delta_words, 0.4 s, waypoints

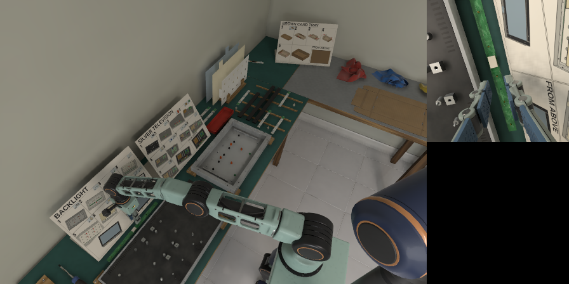R -354 1165 537, 4 100 -1, -85 4 52, 24. Base. Camera 1226, 0 76 65, 100 0 0

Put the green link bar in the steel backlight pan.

R left 8 down 9 near 26 tipaway 2 tipleft 4
